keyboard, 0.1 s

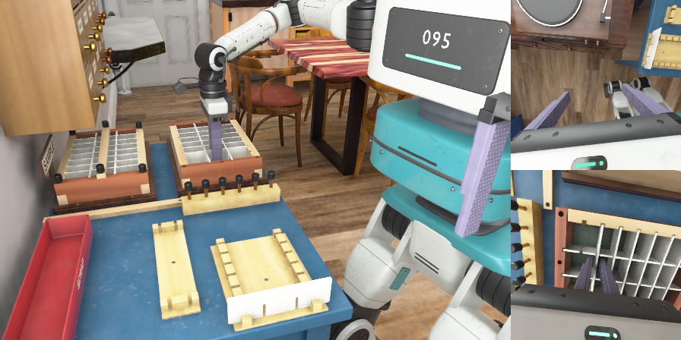R -104 469 969, 0 100 0, -28 0 96, 18. L 246 234 270, 0 100 0, -49 0 87, 128. Base. Camera 1263, 0 47 88, 100 0 0

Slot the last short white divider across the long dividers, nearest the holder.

R> r11
